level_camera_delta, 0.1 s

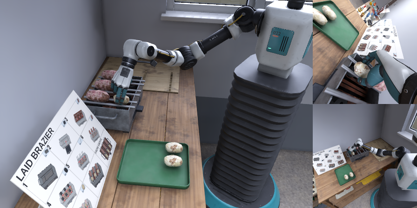R -134 599 914, -25 97 4, -15 0 -99, 51, tips 14 14 124, 24 80 125, 6 80 125, -10 42 59, -22 41 53. Base. Camera 1561, 2 57 82, 100 -3 0

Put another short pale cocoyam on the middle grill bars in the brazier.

R500498501500500500502t501499500i500501500m500501500r500499505l500499504 B500500500
